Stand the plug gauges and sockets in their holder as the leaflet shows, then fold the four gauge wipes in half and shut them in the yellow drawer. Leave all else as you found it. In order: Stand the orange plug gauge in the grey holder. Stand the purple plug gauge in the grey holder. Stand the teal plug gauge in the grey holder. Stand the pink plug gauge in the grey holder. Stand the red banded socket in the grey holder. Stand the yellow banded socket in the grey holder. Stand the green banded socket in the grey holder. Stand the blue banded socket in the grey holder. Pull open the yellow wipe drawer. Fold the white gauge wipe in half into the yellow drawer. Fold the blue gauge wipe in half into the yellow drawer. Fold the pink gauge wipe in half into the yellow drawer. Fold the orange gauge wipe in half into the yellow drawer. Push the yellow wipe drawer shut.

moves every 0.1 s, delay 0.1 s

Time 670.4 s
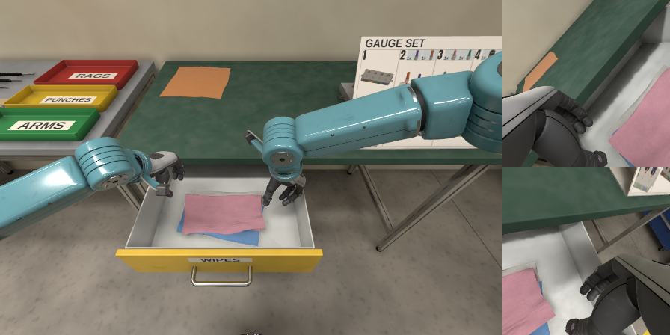C549 R516614324468593484581535547039t514520624i521574625m504574625e574530302 L449611335501600501481501402040t515481624i521426625m504426626e386571267 E500549

R502478499504486491500 L500477517501498500500
R503479500504486492500t501497500i500503500m500503500 L501479517500497500500t500502500i500498500m500498500
R508483499505484494500t501495500i500506500m500505500 L501486521t500503500i500497500m500497500
R513489499506484496500 L501494525500498500500
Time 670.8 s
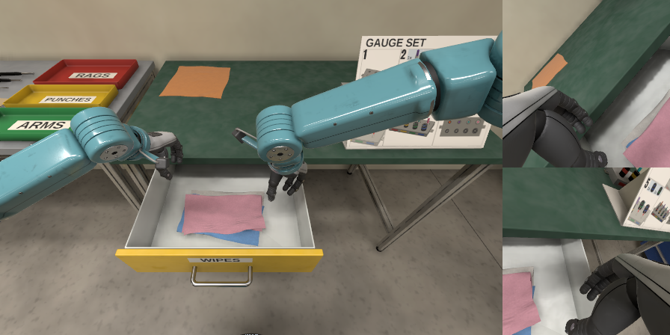C549 R519605324482597485572523565044t515517624i521577625m504577625e573521300 L449602343500600501485501401043t515482624i521424625m504424626e389569273 E500549

R516491500506483497500t500497500 L501499527
R516492500506483497500 L500499527500498500500
R517492499506483497500 L501499527
R517492499506483497500 L501499527500498501500
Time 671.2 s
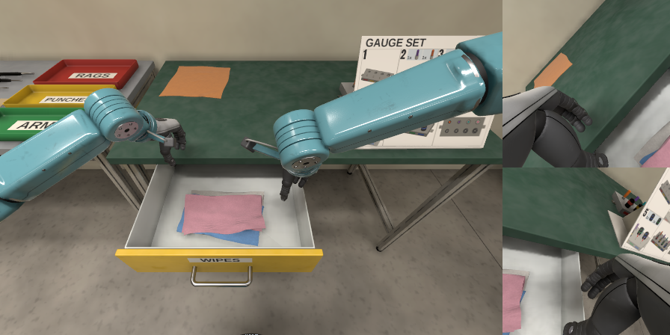C549 R526602324490599491554513583050t515515624i521580625m504579625e581517297 L449602354501600501487501401046t515483624i521423625m504423626e395568279 E500549

R516491499506483497500e518489490 L501500527
R516491499506484497500e519489489 L501499528501498500500
R516492499506484497500e522491488 L500499527500498500500
R517492499506483497500e527500487 L500499527500498500500
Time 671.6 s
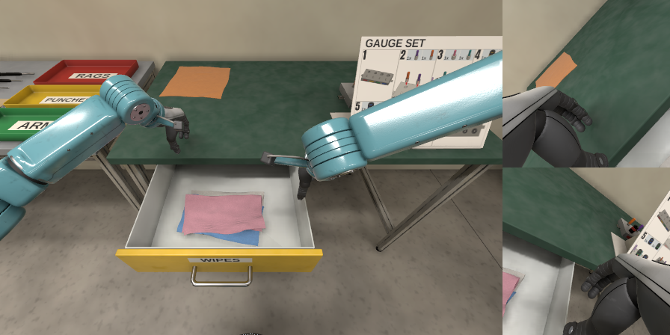C549 R533599324495600498533504594050t515515624i521580625m504579625e590513293 L450602366500600500490500401046t515483624i521423625m504423626e402567285 E500549

R517491499507483497500e533505485 L501499527500498500500
R517492499507483497500e536509483 L501499527
R517492499506483497500e534513481 L501499527501498500500
R515492499506484497500e533513480 L500499526
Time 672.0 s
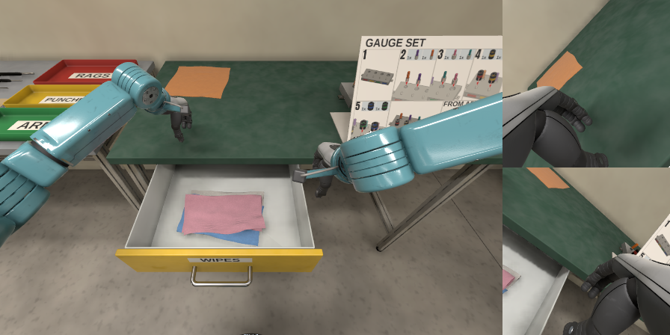C549 R540595324499600507509493599050t515515624i521580625m504579625e604516286 L450601377500600500492500400046t515483624i521423625m504423626e410564291 E500549

R510495499504490498500e522509486 L500500516500499501500
hold
hold
L499500500
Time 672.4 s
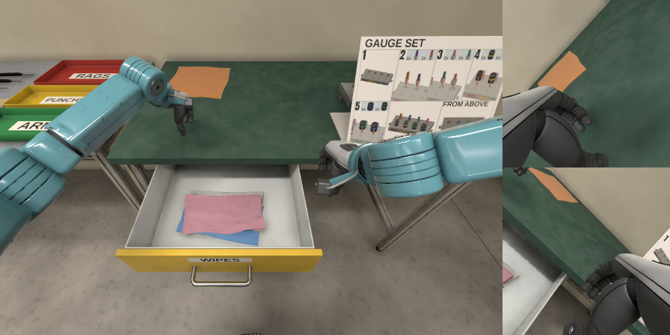C549 R543594324500599510499490599050t515515624i521580625m504579625e609519283 L450602381500600499493499400046t515483624i521423625m504423626e414562294 E500549

hold
hold
L498500499 B501500499
L495500497500499500500 B501500497
L493500496 B502499495
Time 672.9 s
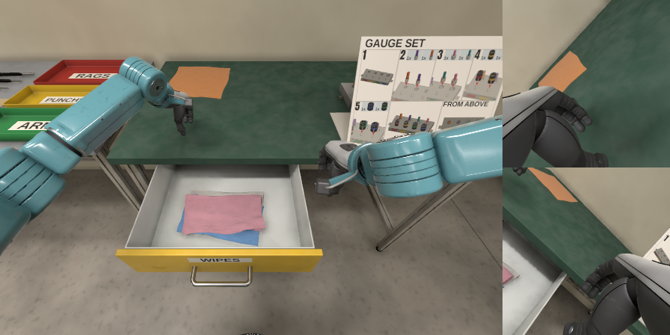C549 R542594324500599510500490599050t515515624i521580625m504579625e609519283 L449601381500600500493500400046t515483624i521423625m504423626e413562293 E500549

L491500494500499500500 B503499494
L490500493500498500500 B504499493
L487501492 B504499491
L485500491500498500500 B504499489
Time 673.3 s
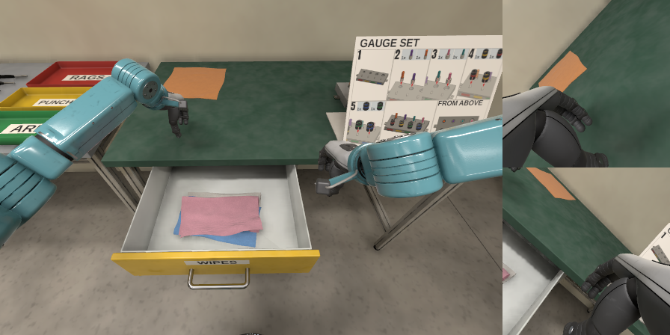C549 R542594324500599510500490599050t515515624i521580625m504579625e609519282 L446601378500600500496500400046t515483624i521423625m504423626e409564291 E500549

L483500489500497500500 B505498488
L481500488500497499500 B506498487
L480500487500497500500 B507498486
L478500485500497500500e478499486 B507498484
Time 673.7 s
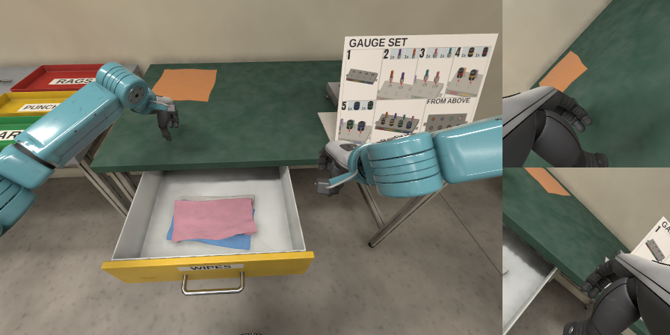C549 R542594324500599510500490599050t515515624i521580625m504579625e609519282 L438602374500600500499500400046t515483624i521423625m504423626e402565287 E500549

L477500483500496500500 B508498483
L476501481499496500500 B508498482
L475501481499496500500 B509497481
L473500480500496500500 B509497481
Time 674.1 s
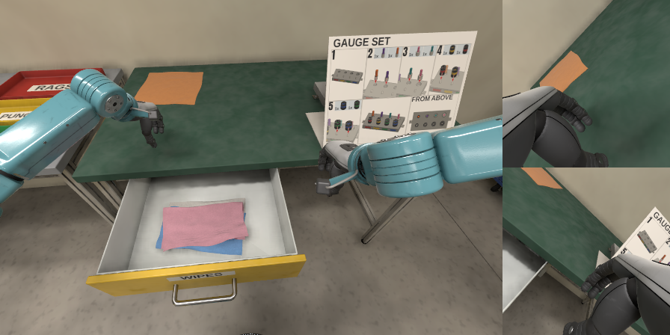C549 R542594324500599510500490599050t515515624i521580625m504579625e610519282 L428602366500600500505500400046t515483624i521423625m504423626e393565280 E500549

L473499478500495500500 B509497480
L472500476500495500500 B510497478
L471500475500495500500 B510497477
L471500475499495500500 B510497477
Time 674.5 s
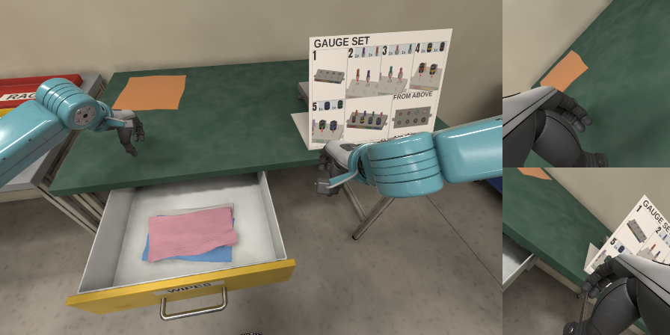C549 R542594324500599510500490599050t515515624i521580625m504579625e610519282 L417601357500600501512501401046t515483624i521423625m504423626e383563270 E500549

L471500473499495500500 B511497477
L471500472500495500500 B511497477
L472501472500495499500 B511497476
L472500470499495499500 B511497476
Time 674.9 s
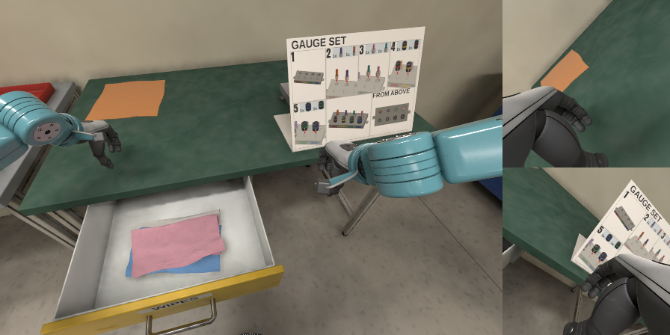C549 R542594324500599510500490599050t515515624i521580625m504579625e610519282 L405602345500600501519501402046t515483624i521423625m504423626e374559257 E500549

L472500469499495500500 B511496476
L472500469500495500500 B511496475
L473500469500495500500 B511497475
L474499468500494500500 B511497476
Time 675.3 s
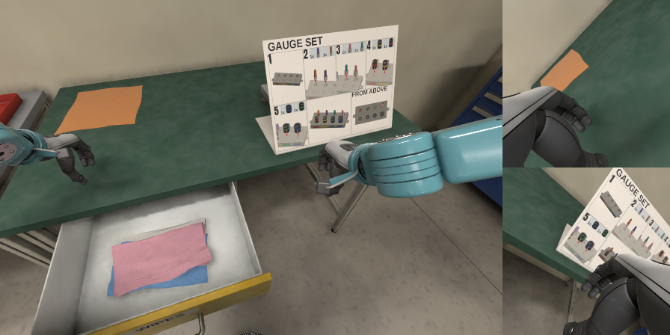C549 R542594324500599510500490599050t515515624i521580625m504579625e610519282 L393601332500600501526501403046t515483624i521423625m504423626e367548243 E500549

L474500468499494500500 B511497476
L476500468499495500500 B511497476
L477500468500495500500 B510497477
L478500469500495500500 B510497478
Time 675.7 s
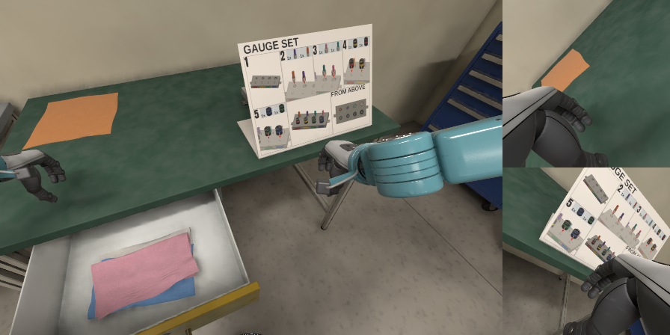C549 R542594324500599510500490599050t515515624i521580625m504579625e610519282 L383601319500600500534500406046t515483624i521423625m504423626e365532230 E500549

L479500469500496500500 B510497478
L481500470499496500500 B510497478
L482500470499495500500e507476479 B510497479
L483500471500495500500 B509497481
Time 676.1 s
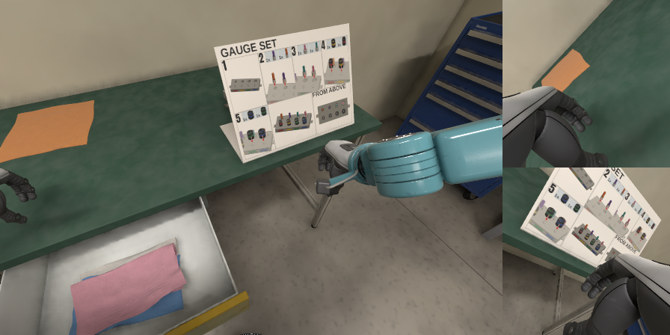C549 R542594324500599510500490599050t515515624i521580625m504579625e610519282 L374601306500600500540500408046t515483624i521423625m504423626e368519221 E500549

L483500473500496500500 B508497482
L485500474500497500500 B508498482
L487500475500497500500 B508498483
L488500477500497499500 B507498485
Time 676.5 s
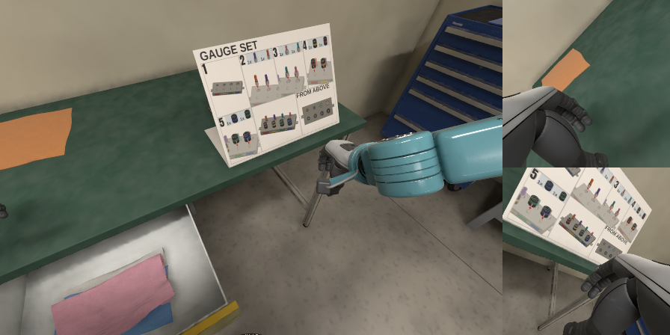C549 R542593324500599510500490599050t515515624i521580625m504579625e609519282 L368601295500600500545501411046t515483624i521423625m504423626e371512213 E500549

L489500479500497499500 B506498486
L490500480500497500500 B506498487
L492500482499497500500 B505498488
L492500485499497500500 B505499490
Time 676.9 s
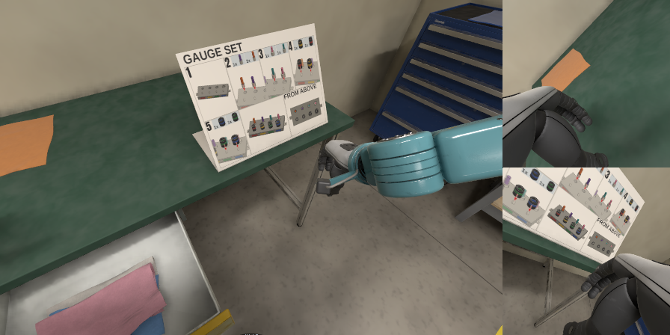C549 R542593324500599510500490599050t515515624i521580625m504579625e609519282 L364601286500600500549500413046t515483624i521423625m504423626e374508208 E500549

L494500487 B504499492
L495500489500499500500 B503499493
L496500491500499500500 B502499494
L497500494 B502500496
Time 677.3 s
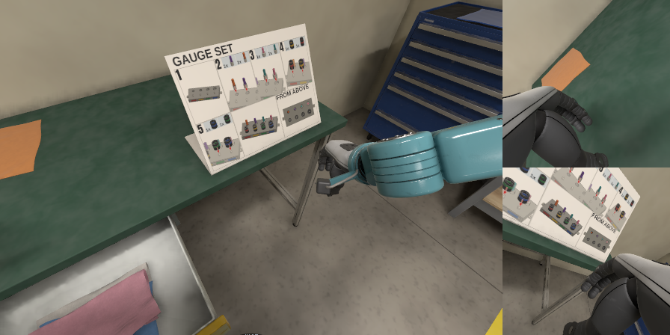C549 R542593324500599510500490599050t515515624i521580625m504579625e609519282 L361601281500600500551500414046t515483624i521423625m504423626e376506204 E500549

L498501496500499500500 B501500498
hold
hold
hold
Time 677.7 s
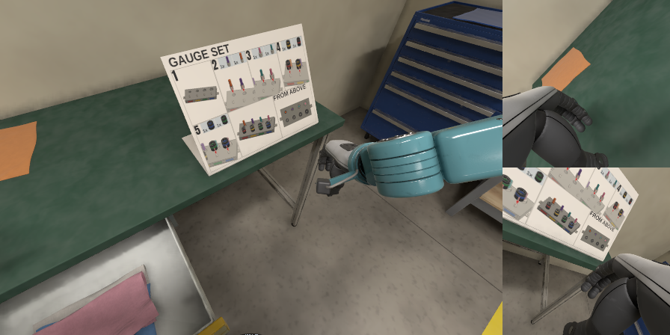C549 R542593324500599510500490599050t515515624i521580625m504579625e609519283 L361601279500600500552500415046t515483624i521423625m504423626e376506203 E500549

hold
L494501517
L488501534500501500500
L485502543
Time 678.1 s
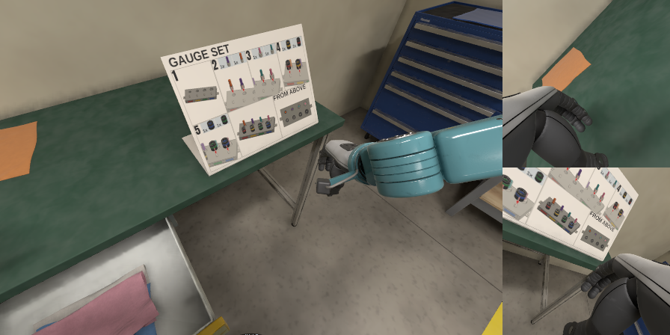C549 R542593324500599510500490599050t515515624i521580625m504579625e609519283 L359601284500600500552500415046t515483624i521423625m504423626e373507209 E500549

L485501543500502500500
L485500542
L485500542501501501500
L484501543501501501500
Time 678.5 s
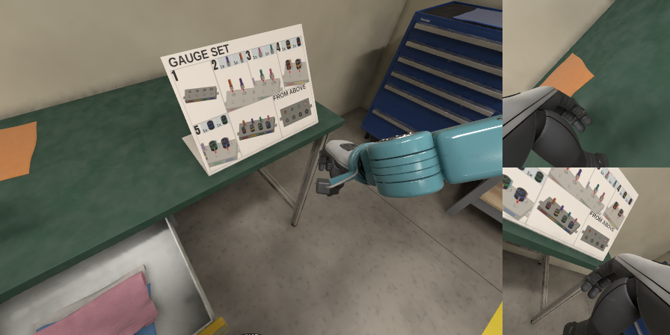C549 R542593324500599510500490599050t515515624i521580625m504579625e609519283 L353602302501600500550499413046t515483624i521423625m504423626e368514222 E500549

L484501543
L485501542501501501500
L485501541501501501500
L486502538
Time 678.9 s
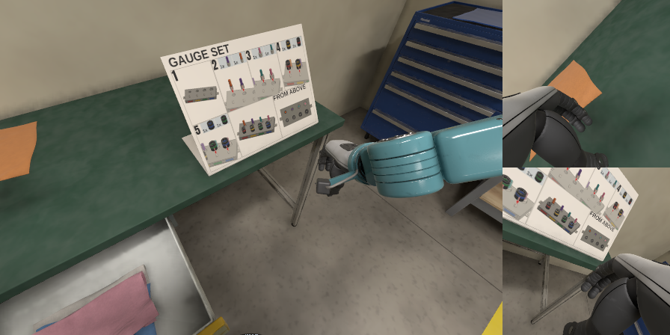C549 R542593324500599510500490599050t515515624i521580625m504579625e609519283 L346602319500600500549500413046t515483624i521423625m504423626e365532231 E500549

L487503534
L489504532
L489504532
L489503533500500501500
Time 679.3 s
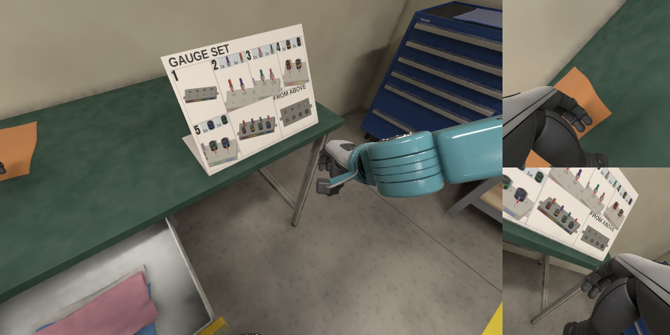C549 R542593324500599510500490599050t515515624i521580625m504579625e609519283 L341604333501600500548500412046t515483624i521423625m504423626e368553243 E500549

L489503533
L489503533
L489503531
L493501520
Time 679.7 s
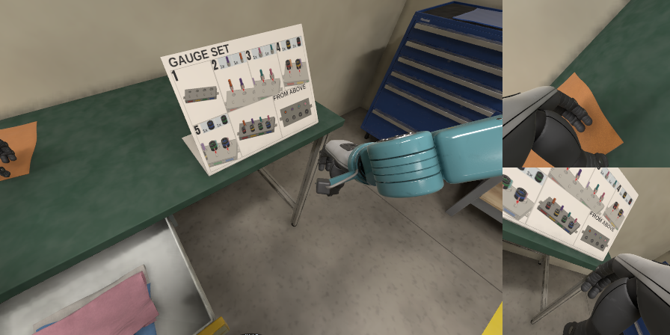C549 R542593324500599510500490599050t515515624i521580625m504579625e609519283 L337606347501600500548499412046t515483624i521423625m504423626e376559261 E500549

hold
hold
hold
hold
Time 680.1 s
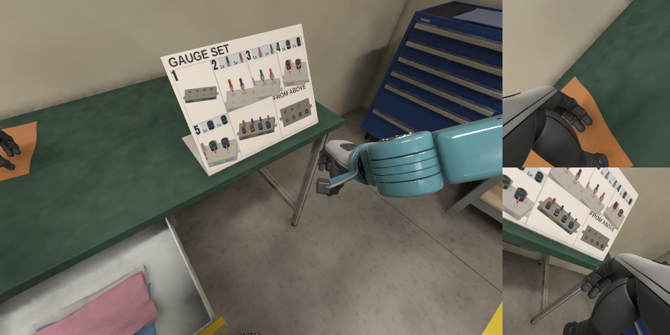C549 R542593324500599510500490599050t515515624i521580625m504579625e609519283 L335606350500600500548500412046t515483624i521423625m504423626e378559264 E500549

hold
L498506501500501500500
L496513501500502500500
L497512501
